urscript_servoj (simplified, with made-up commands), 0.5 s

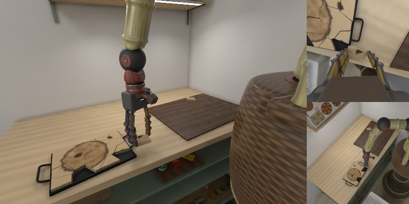R joints -52 26 43 95 -2 16 22, 328 379 71, 0 -1 -100, 53 -85 1, 64. Torso joints 410. Base. Camera -141 433 385, 91 -21 -36, -25 -97 -5
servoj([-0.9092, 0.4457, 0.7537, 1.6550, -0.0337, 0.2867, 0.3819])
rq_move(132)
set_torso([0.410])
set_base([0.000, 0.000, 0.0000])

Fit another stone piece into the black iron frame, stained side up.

servoj([-1.0043, 0.5340, 0.7204, 1.5481, -0.0127, 0.3299, 0.3246])
rq_move(143)
set_base([0.000, 0.000, 0.0006])
